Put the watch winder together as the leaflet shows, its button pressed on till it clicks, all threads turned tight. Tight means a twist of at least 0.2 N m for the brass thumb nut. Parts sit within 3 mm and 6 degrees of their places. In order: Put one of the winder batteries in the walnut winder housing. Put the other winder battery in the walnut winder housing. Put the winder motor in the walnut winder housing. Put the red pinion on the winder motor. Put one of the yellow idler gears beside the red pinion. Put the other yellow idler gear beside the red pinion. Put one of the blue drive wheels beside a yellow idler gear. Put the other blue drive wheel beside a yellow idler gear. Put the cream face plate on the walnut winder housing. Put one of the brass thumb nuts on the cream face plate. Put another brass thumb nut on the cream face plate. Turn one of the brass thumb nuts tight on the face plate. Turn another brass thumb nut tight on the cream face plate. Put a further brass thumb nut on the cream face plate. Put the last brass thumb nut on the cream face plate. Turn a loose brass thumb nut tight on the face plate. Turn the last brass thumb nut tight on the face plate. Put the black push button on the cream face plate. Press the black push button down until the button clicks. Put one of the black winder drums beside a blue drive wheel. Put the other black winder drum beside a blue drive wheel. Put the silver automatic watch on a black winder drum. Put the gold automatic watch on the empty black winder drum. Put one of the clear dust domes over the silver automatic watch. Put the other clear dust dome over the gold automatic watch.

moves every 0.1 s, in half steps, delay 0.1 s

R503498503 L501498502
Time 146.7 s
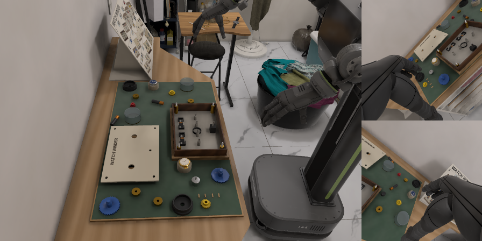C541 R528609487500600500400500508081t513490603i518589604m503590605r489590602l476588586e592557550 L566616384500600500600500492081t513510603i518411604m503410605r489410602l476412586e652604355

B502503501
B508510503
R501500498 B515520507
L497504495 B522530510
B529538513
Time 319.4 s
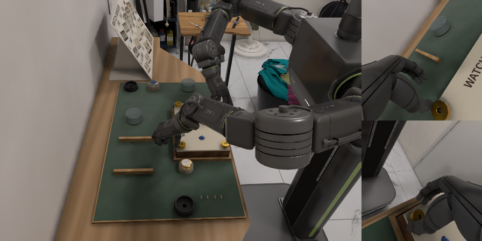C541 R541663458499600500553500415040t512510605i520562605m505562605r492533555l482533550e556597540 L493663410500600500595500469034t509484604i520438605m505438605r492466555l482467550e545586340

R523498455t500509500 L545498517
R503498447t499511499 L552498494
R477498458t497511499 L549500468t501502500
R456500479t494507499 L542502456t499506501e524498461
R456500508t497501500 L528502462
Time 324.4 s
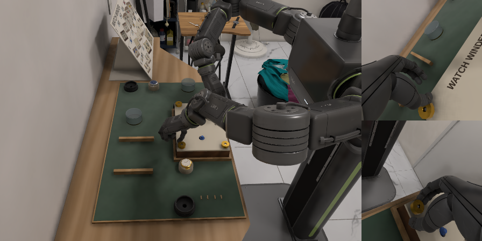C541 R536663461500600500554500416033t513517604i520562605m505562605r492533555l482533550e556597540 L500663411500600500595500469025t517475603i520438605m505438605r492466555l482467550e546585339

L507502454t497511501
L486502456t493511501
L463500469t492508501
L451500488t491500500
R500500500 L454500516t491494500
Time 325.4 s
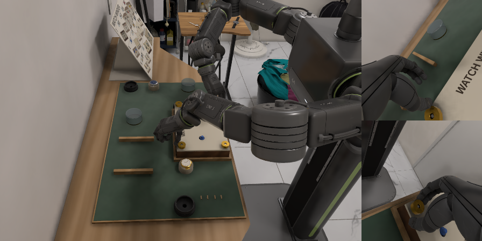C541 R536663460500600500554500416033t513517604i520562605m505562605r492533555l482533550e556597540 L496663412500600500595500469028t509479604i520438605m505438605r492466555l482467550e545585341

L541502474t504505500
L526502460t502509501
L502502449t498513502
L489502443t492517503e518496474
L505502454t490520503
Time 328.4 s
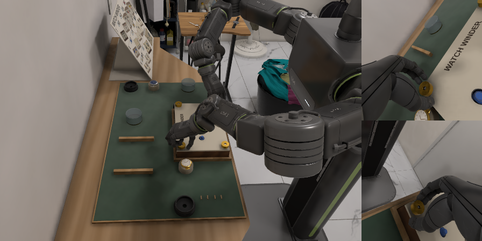C541 R536663460500600500554500416033t513517604i520562605m505562605r492533555l482533550e556597540 L504663406500600500595500469033t512483605i520438605m505438605r492466555l482467550e549585334

R507498498500504500500 L504498499500504500500
R507500498500506500500t500504500i500495500m500495500 L504498499500506500500t500495500i500505500
R504500499500506500500t500504500i500495500m500495500 Lt500495500i500505500m500505500
R502500499500506500500i500496500m500495500 L502498499500506500500t500495500i500505500
R502498499500506500500t500503500i500495500m500495500 L502498499500508500500i500501500m499500500
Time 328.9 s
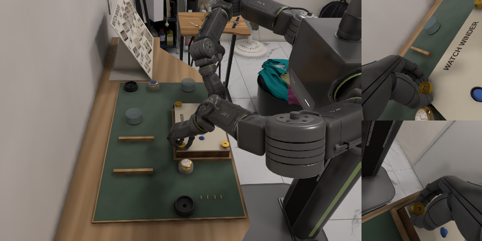C541 R536663460500600500550500414021t513522604i520556605m505555606r492533555l482533550e557597540 L504663406500600500594500466021t512477605i520444606m505444606r492466555l482467550e549585334

R502498499500516500500t499500500i500499500m500499499 L502498499500516500500t501494498i499504499m500502499
R502498501500524500500t500507498i500497499m500496498r500500499l500500499 L502500499500524500500t501487495i499508497m500506497r500500498l500500498
R502500501500532500500t501515496i499494498m500493497r500500498l500500498 L502500501500532500500t502481493i498511496m500510496l501500498
R502498501500534500500t502519494i499491497m500491496r500500497 L502498501500534500500t500488497i499508498m500506498r500500497
R502498499500536500500t503518494l501500498 L502498501500536500500l501500498e507500490
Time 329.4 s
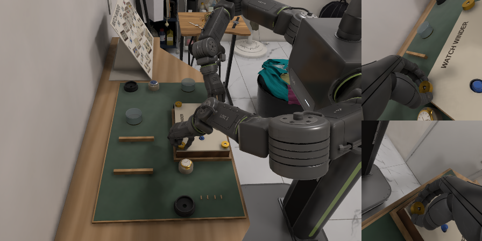C541 R536663460500600500535500406018t511524604i520554605m506554605r492533554l482533549e560597543 L504663406500600500587500451018t514476604i520445605m505445605r492466553l483467548e550584332

R502498499500536500500t505518494i499491497m499490496r500500498l501500498 L502498499500536500500r500500498
R502498499500536500500r500500498 L502498499500536500500t498488496r500500498l500500498e504504493
R502498499500534500500r500500498l500500498 L502498499502534501500e505506491
R502498499499528502500t507518494r500500498l500500498 L502498499502528501500t497488496r500500498l500500498
R502498499499522502500 L502498499502522501500t496487496i499507498m500506498r499500498e501508498
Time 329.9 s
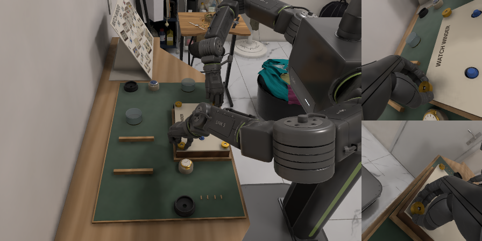C541 R537663460500600500511500401017t510524604i521553605m505554605r492533550l482533546e563596545 L504663406500600500572500431017t516475604i520445605m505445605r492466550l483467546e552585330

R502498499500516500500r500501498l500501498 L502498499500516500500t496485495i499508498m500507498l500500498
R502498499500514500500 L501498498500514500500t495483494i499509497m500508497r500499498l500499498
R502498499500512500500 L501498498500512500500e501506498
R502498499500512500500t509519494r500501499l500501499 L502498499499512502500t494483494m500507497r500499499
R502498499500512500500 L502498499499512502500r499499499l500499499
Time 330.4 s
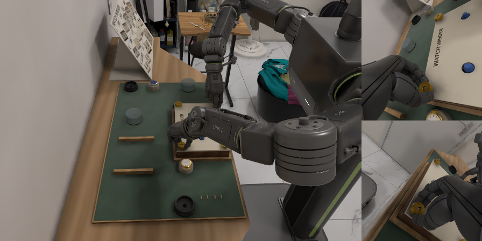C541 R537663460500600500501500400017t510524604i521553605m505554605r492534548l482534544e565596546 L504663406500600500565500424017t516475604i520446605m505446605r492466548l482466543e552586330

R502498499500514500500 L502498499500512500500e498512499
R502498499500514500500 L502498499500512500500
R502498499500512500500t510519493i497491497r499501499l500501499 L502498499500514500500t492483493r500499500
R502498499500512500500 L502498499500514500500e498514499
R501498498500496500500 L502498499500496500500t490483493r500499500e500498500
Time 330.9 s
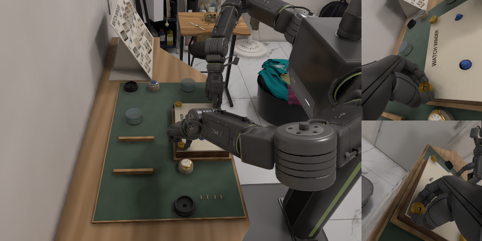C541 R537663460500600500493500400016t517525604i520553605m505554605r491535547l482535543e566596547 L504663406500600500558500419017t517475604i520445605m505446605r491464547l482465543e552587329

Rt502517495m500489496
hold
R500498500t500517495i499492498r500501500
Lt490484494
R500498500499506502500
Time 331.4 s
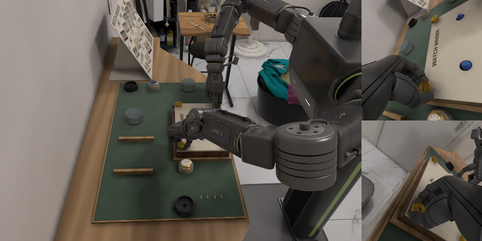C541 R537663460500600500496500400016t517525604i520553605m505554605r491536547l482535542e565596547 L504663406500600500562500421017t516475604i520445605m505446605r491464547l482465543e552587329

R500498500499514502500t499517494
R500498500502516501500
hold
R498498499
hold
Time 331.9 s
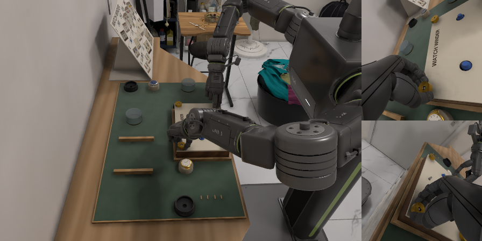C541 R537663460500600500489500401016t516525604i520553605m505554606r491536547l482535542e566595547 L504663406500600500562500421017t515475604i520445605m505446605r491464547l482465543e552587329

hold
R502500499500500500500
Rt499517494
hold
R500498500
R502498499
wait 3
Rt499517494i499494498
Rt500508498i500497499m500495498
Rt501500500i500501500m500500501
Rt500499500m500501500
Rt500499500i500502500m500502500
Rt500498500i500502500m500502499
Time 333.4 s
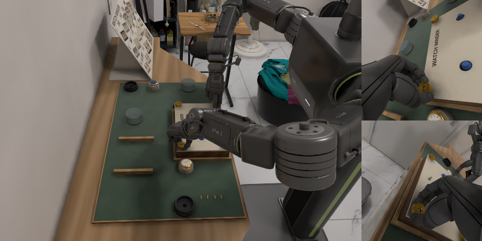C541 R537663460500600500489500401021t514522604i520554605m505557606r491536547l482535542e566596547 L504663406500600500562500421017t515475604i520445605m505446605r491464547l482465543e552587329

Rt500497500i500503500m500503500
Rt499492500i500509500m500508499r500500502l500499501
Rt499493500r500498505l500498504
Rt499495500r500499503l500499503
Rm500501500r500498505l501499505
Rr500499504
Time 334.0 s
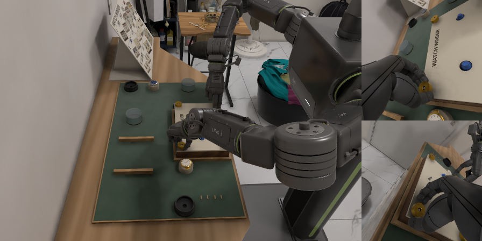C541 R537663460500600500489500401037t513515604i520563605m505564605r491535551l481534546e566596547 L504663406500600500562500421017t515475604i520445605m505446605r491464547l482465543e552587329

Rt499500500r500499504l501499503
R500500500499484502500
R498498499499460502500l500500501 Li500508498
R498498499500440500500l500500501
R498498499500428500500
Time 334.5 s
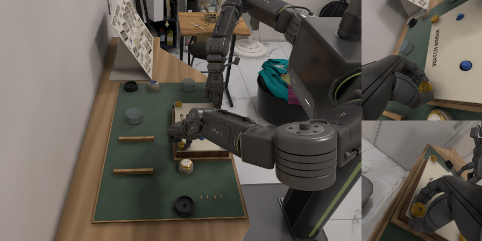C541 R537663460499600500501500400037t513514604i520564605m505564605r492534555l482533549e564596546 L504663406500600500562500421017t515475604i521446605m505446605r491464547l482465543e552587329

R499498498500424500500
R501498498500422500500
R503498497500438500500e458502465
R502498499498462499500
R502498499
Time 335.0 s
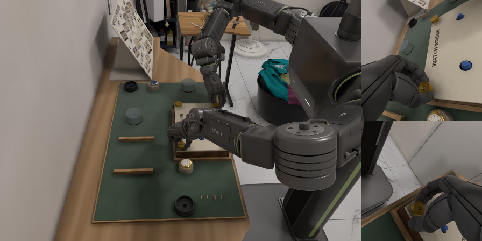C541 R536663460500600500550500413037t513515604i520564605m505564605r492534555l482533550e556597540 L504663406500600500562500421017t515475604i521446605m505446605r491464547l482465543e552586329

hold
hold
hold
R501500498502502501500t500504500i500497500m500497500
R500502500502504501500t500505500i500495500m500495500
R500502500502506501500t500505500m500495500
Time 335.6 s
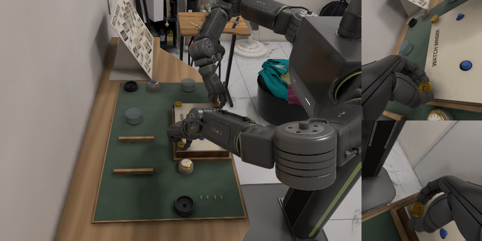C541 R536663460500600500553500415034t513516604i520562605m505563605r492534555l482533550e556597540 L504663406500600500562500421017t515475604i521446605m505446605r491464547l482465543e552586329

R500500500500506500500t500504500i500495500m500495500
R502498499500506500500t500504500i500495500m500495500
R502498499500508500500t500504500i500495500m500495500
R502498499500516500500t500504500i500501500m500499500
R502500499500524500500t500504500
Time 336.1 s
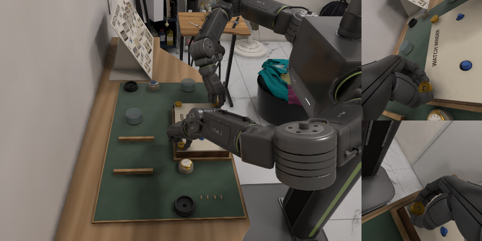C541 R536663460500600500549500413021t513522605i520556606m505556606r492534555l482533550e557597541 L504663406500600500562500421017t515475604i521446605m505446605r491464547l482465543e552586329

R502500501499532502500t500502499i499497499m500497499
R502500501499534502500t501510497i499493499m500494498r500500499l500500499
R502498499500536500500t502513496i499491498m499492497r500500497l500500498
R502498499500536500500l501500498
R502498499500536500500l501500498e519492514
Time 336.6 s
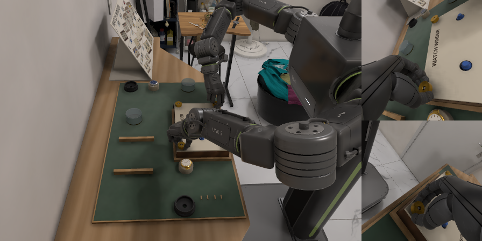C541 R536663460500600500527500404018t511525604i520555605m505554605r492534554l482533549e561597544 L504663406500600500562500421017t515475604i521446605m505446605r491464547l482465543e552586329

R502498499500536500500m500494498r500500498l501501498
R501498498500536500500r500500498
R502498499500536500500t505513496i499493498r500500498l500500498
R502498499499536502500t506515495i498492498m500493497r500500498l500500498
R502498499498534499500t507517494m500492497r500500498
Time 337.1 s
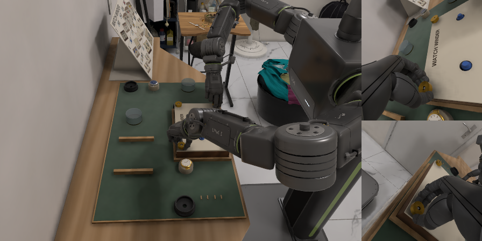C541 R536663460500600500502500400017t509525604i521554605m505554605r492534551l482533546e565596546 L504663406500600500562500421017t515475604i521446605m505446605r491464547l482465543e552587329

R502498499500524500500t508518494i498491497m500491497r500501498l500500498
Rt509518494r500501498l500501498
Rt510518494
hold
hold
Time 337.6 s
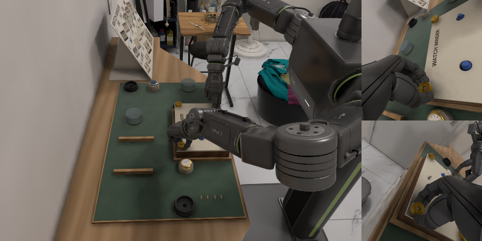C541 R536663460500600500489500401016t508525604i521554605m506554605r492535548l482534543e566596547 L504663406500600500562500421017t515475604i521446605m505446605r491464547l482465543e552587329

R502498499500510500500t511518494m499491496r500501499l500501500 L500498500500512500500
R502498499500520500500 L500498500500522500500
R502498499500526500500t512518494e505494504 L500498500500530500500
R502498501500530500500 L500498500500534500500
R502498499499530502500 L502498499502534501500
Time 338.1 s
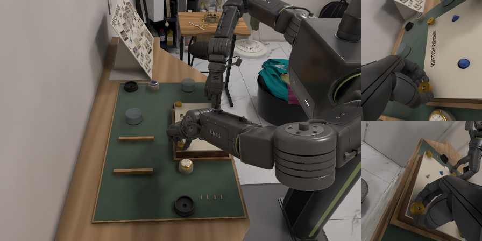C541 R536663460500600500481500402016t508525604i521554605m505554605r492535547l482535543e567596548 L504663406500600500554500416017t515475604i522446605m505446605r491464547l482465543e552587329

R502498499499530502500t513518494i497490497r499501500 L502498499502534501500
R502498499500530500500 L504500499500534500500t496488496i498507498m501506498
R502498499500530500500t514519494m500495498 L504498501500534500500t500486495i497508497m501507497
R505498497500530500500 L504498501500534500500t501485495i497509497
R507498496500528500500m500499500 L506498500500534500500
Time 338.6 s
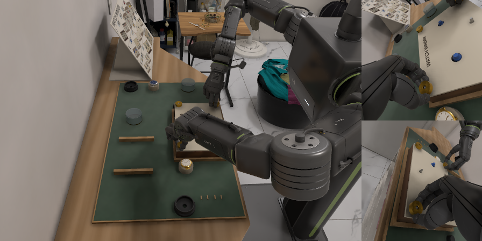C541 R535663460500600500459500409014t510525604i519555605m505549603r491536547l482535543e569597549 L503663406500600500531500405017t509475604i521445605m505447604r491464547l482465543e552594328

R507498496500520500500 L506498500500534500500m500505498
L506498500500534500500e491522510
L506498500502534501500
L508498500502532501500t502484495i498510497
L508498500500524500500
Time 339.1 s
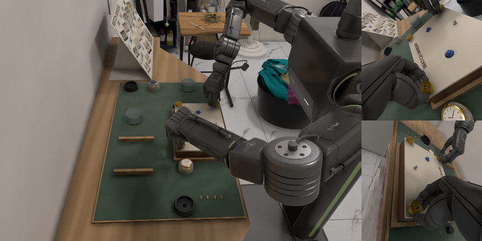C541 R535663461500600500449500414013t510526604i519554605m505549603r491536547l482535543e569597549 L503663406500600500508500400014t506473603i521445605m505448604r491464547l482465543e550598330

Lt505485495i498513496m500505498
hold
L511498499
Lt505484495m501503499
Ri499488496
Rt507509497i499494498m500499500 Lt503491498i499506498m500502499
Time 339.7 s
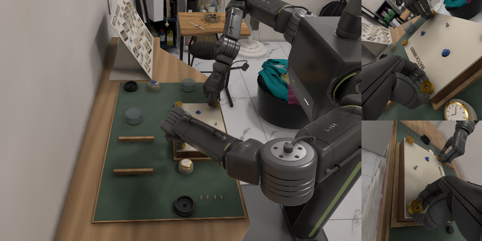C541 R535663461500600500449500414013t510526604i520554605m505549603r491536547l482535543e569597549 L503663406500600500500500400014t508474603i521445605m505450604r491464547l482465543e550599330

R510496495t500501500i499500500m500499500 L509496498t499500500i499500500m499500500
Rt500499500i500501500m500501500 Lt499501500i500499500m500499500
R507494496t502499500i500502500m500502500 L509494498t500501500i500499500m500498500
R507486498t503498500i500502500m500503500 L507488496500498500500t500502500i500498500m501497500
R505470497t503498500i500503500m500503500 L507474492500494500500t500502500i500497500m500498500
R496450501500508500500t503492500i500508500m500510500r500498502l500498502 L503470474500486500500t503509500i500492500m500491500r500500502l500500502e516478482
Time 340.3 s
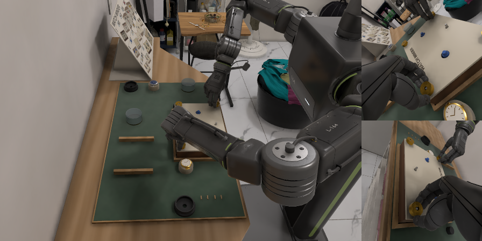C541 R536662460500600500449500414020t509522604i519557605m505553604r491536547l482535543e569597549 L504662406500600500500500400021t507477604i521443605m505445605r491464547l482465543e550598330

R480432505500522500500t503493500i501506500m500510500r500499503l500499502 L504474449500474500500t504514500i500487500m500483499r500501503l500501503e531472465
R457430511500534500500m500508501r500498506l501498505e502474499 L504482428500462500500t504518501i500484500m501480500r500503504l501502505e546480449
R435442517500542500500l500500503 L505488416500456500500t502514501i499488500r500501505l500501503e556484443
R415458519500544500500r500500503l500500502 L505492412500454500500t501508500l500500503e560486444
R405476525500544500500r500500502l500500501 L505496410500456500500t501503500r500500503l500500502e561488449
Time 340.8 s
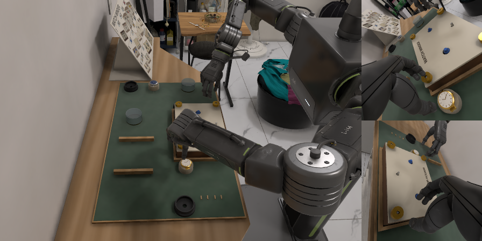C541 R529650462500600500433500425035t512516604i520563605m505563605r491534553l482533547e570592549 L504657394500600500522500403059t511496605i520425605m505425605r492466552l482467547e560594320

R401492526500544500500l500500501 L505498412500456500500i500499500r500500502
R400504527501544502500r500500502l501500501 L505500412500456500500
R405522525501546502500l501500501 L507502412500454500500r500500501l501500501
R412542523501546502500 L507506412500454500500
R428564519499546502500l500500501e456518471 L506514414500454500500
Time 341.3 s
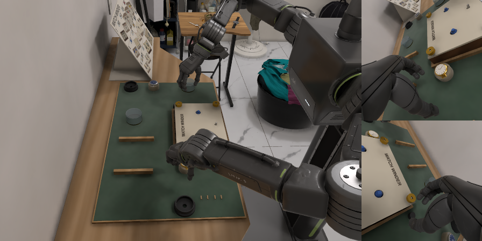C541 R508650467500600500413500451036t512515604i520563605m505563605r491534555l482533549e562592544 L505658375500600500553500415062t512498605i520424605m505424605r492466555l482467549e573593310

R448582514499544502500 L505526418500456500500
R468586510501538502500 L503534430500458500500
R486580506501528502500 L504544449498462499500
R495560503501518502500l501499500 L504538470498472499500
R501534502 L504526487
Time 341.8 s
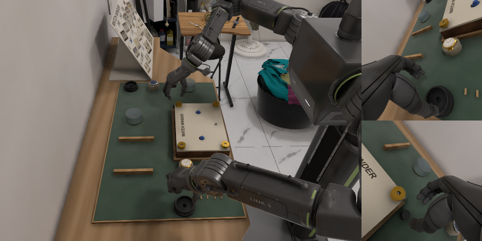C541 R499665470500600500403500476036t512515604i520563605m505563605r491534556l482533550e555599539 L505664360500600500576500435062t512498605i520424605m505424605r492466555l482467550e581596306

hold
hold
hold
hold
R504506499t501501500i500499500 L502504501
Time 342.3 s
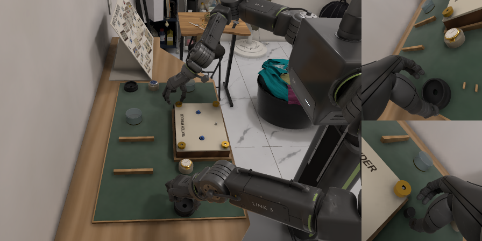C541 R499668470499600500402500478036t512515604i520563605m505563605r491534556l482533550e555600539 L505667359500600500579500438062t512498605i520424605m505424605r492466555l482467550e581596306

R507514498t501508499i500496499m500497499r500500499 L504512501
R507522498t500502500i500499500m500499500r501500500 L504520501500498500500
R504528499t501508499i499496499m500496499r500500499 L504526501
R502526499t500498501i500500501m500500501r500500501 L504524501
R502520501t500503500i500498500m500498500r500500499 L502518501
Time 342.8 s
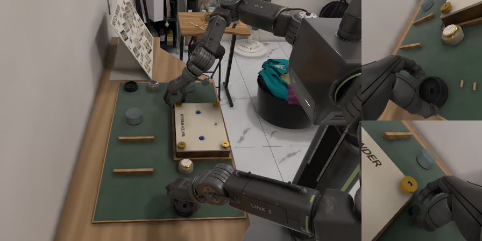C541 R499673470499600500402499478026t513521604i520560605m505560604r492534555l482532550e554602538 L506671359500600500579500439062t512498605i520424605m505424605r492466555l482467550e580597306

Rt499496501i500501501m500501501r500500501 L502510501
Ri500501500r500499500
R502500501r500500501
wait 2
Rr500500499
hold
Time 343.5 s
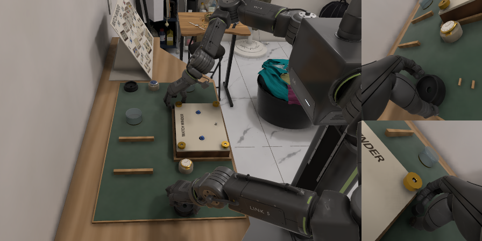C541 R499674469499600500402500478031t512517605i520561605m505561605r492534555l482532550e554603538 L505672359500600500579500439062t512498605i520424605m505424605r492466555l482467550e580598306

L501498502
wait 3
Rt500503500i500498500m500497500 Lt500499500i500502500m500503501
Rt500505500i500495500m500495500 Lt500496500i500504500m500505501
Rt500505500m500495500 Li500504500m500505500
Rt500505500i500495500m500495500 Lt500496500i500504500m500505500
Rt500504500i500495500m500495500 Lt500496500i500504500m500505500
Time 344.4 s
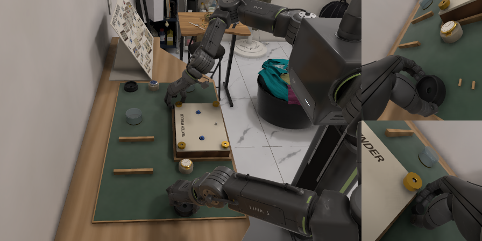C541 R499674469499600500402500478021t512523605i520556605m505556605r492534555l482532550e554603538 L505672359500600500579500439053t513494605i520428605m505429605r492466555l482467550e580598306

Rt500504500i500495500m500495500 Li500505500m500505500
Rt500505500i500495500m500494500 Lt500501500i500505500m500505500
Rt500500499i500495500m500500499 Li500505500m500500499
Rt500504499i500499500m500498499 Lt500497500i500501500m500501500
Rt501509498i499498499m500496498r500500498l500501499 Lt501490500i500501500m500502500r500500498l500500499
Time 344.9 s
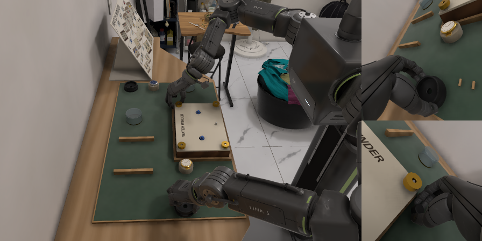C541 R499674469499600500402499478016t512524605i520551606m505552605r492534555l482532550e554603538 L505672359500600500579500439050t512495605i520433606m505432605r492466555l482467550e580598306

Rt501509498l500500498 Lt501489500m500503500l500500498
Rt501507499r500500497 Li500502499m500504499r500500497
Rt500505499i500497499l500500498 L502498501t500493500i499504500m500505499l501500498
Rr500500498 Lr500500498l501500498
Rt500506498r500501498 Lt500493499r500500498
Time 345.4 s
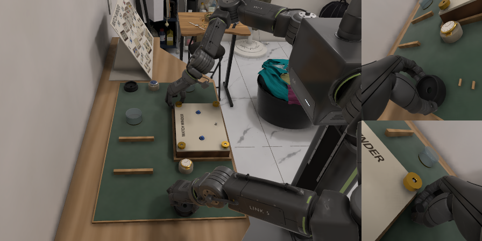C541 R499674469499600500402500478014t513525605i520551605m505552605r492534552l482533547e554603538 L505672359500600500579500439048t513493605i520432606m505432605r492466552l483467547e580598306

hold
Rl500501499 Lr500500498l500500498
R502488501500498500500t501507498r500501499
R502470501500492500500l500501499e503476505
R504448499500480500500i499497499
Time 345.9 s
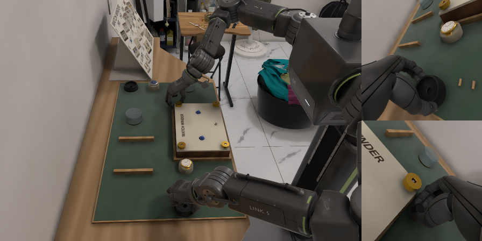C541 R499673469499600500403499477014t513526604i520551605m505552605r492535550l482534546e554602538 L505672359500600500579500439048t513493604i520432606m505433605r492466550l482467545e580598306

R510430495500468500500l500500499
R517420486500460500500r500500499
R523418478500456500500
R532426468500454500500t500508498
R541436458498454499500i499496499
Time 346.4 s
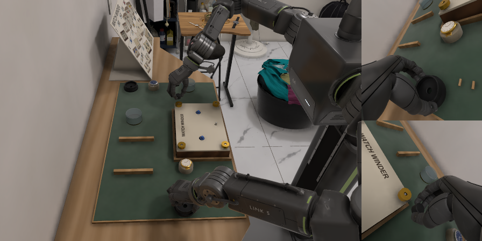C541 R503657466499600501412500452013t513526604i520551605m505552605r492535549l482534545e558593541 L505672359500600500579500439048t513493604i520432606m505433605r492466550l482467544e580598306

R552450450498454499500r499500499l501501499
R558464444501454498500
R561478441501454498500e484478483
R564488437501454498500
R564494437500454500500
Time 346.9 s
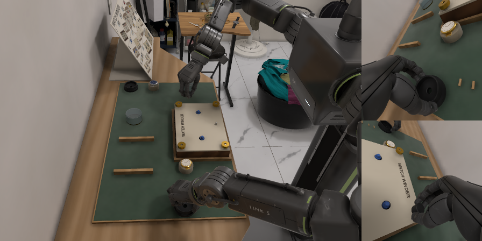C541 R514650454499600501433500426013t512526604i519551605m505552605r491535548l482535544e557589540 L505672359500600500579500439048t513493604i520432606m505433605r492466550l482467544e580598306

R564498437498454499500
R564502437498454499500
R564508437498454499500
R562516437500456500500
R561526441500456500500e459502455
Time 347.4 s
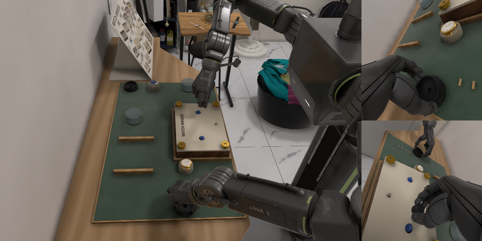C541 R527651441499600500461500408013t512526604i519551605m505552605r491535548l482535544e550588533 L505672359500600500579500439048t513493604i520432606m505433605r492466550l482467544e580598306

R552536448500456500500
R540544464500460500500 Lt499492500i500503499r500499499l500499500
R525540480498470499500
R513526491
hold
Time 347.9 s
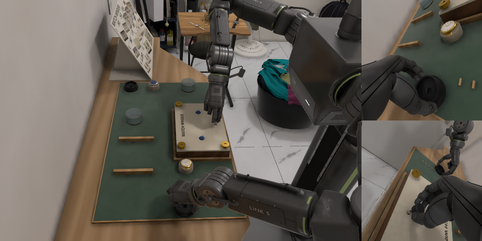C541 R534659433499600500486500401013t512526604i519551605m505552605r491535548l482535544e544590526 L505672359500600500579500439048t512493604i520432605m505433605r492465549l482466544e580598306

hold
hold
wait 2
R505502504
R505504504
R505506504
